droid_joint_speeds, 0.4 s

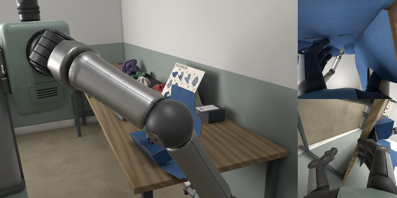R joints 52 62 -113 71 10 50 29, 460 -318 798, 24 84 -48, -19 53 83, 53, tips 0 -36 145, 23 34 147, 0 34 147, -23 35 146. L joints 73 31 -128 59 7 53 -40, 582 96 863, -8 -86 -51, 97 -18 15, 86, tips 0 53 145, 23 -52 146, 0 -51 147, -23 -51 147. Torso joints 825. Base. Camera -84 -971 1425, 47 83 -29, 86 -50 -5

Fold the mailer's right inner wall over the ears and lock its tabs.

[-0.01, -0.02, 0.01, -0.02, 0.00, 0.00, 0.00, 0.58, 0.000, 0.000, 0.000, 0.000, 0.000, 0.000, 0.000, 0.000, 0.000, 0.000, 0.000, 0.000, 0.00, 0.00, 0.00, 0.00, 0.00, 0.00, 0.00, 0.34, 0.000, 0.000, 0.000, 0.000, 0.005, 0.000, 0.000, 0.000, 0.000, 0.000, 0.000, 0.000, 0.000, 0.000, 0.000, 0.000]
